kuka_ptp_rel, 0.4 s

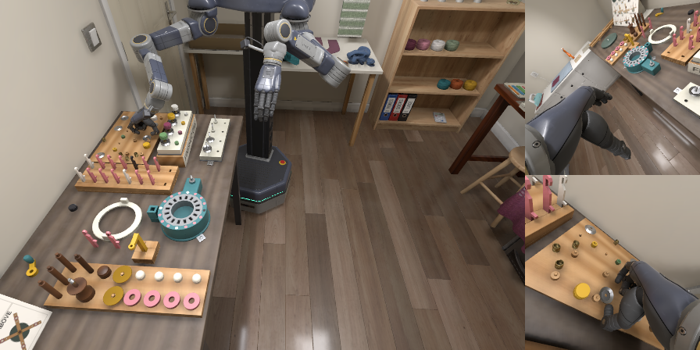R joints 34 80 -96 70 49 -98 117, 577 -304 880, 0 0 -100, 18 -98 0, 29, tips 16 16 107, 16 78 107, 6 44 74, -10 40 66, -21 39 60. L joints 41 82 -56 93 56 -97 38, 559 204 1097, 0 0 -100, -100 0 0, 96, tips 15 12 123, 21 -106 124, 4 -106 125, -13 -107 122, -28 -104 102. Torso joints 564. Base. Camera 1361 421 1629, -67 -18 -72, -27 96 1

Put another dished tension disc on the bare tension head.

R: PTP_REL {A1 -0.44, A2 -2.12, A3 -0.82, A4 -1.51, A5 -1.55, A6 1.75, A7 0.43}
R: GRIP(29.0)
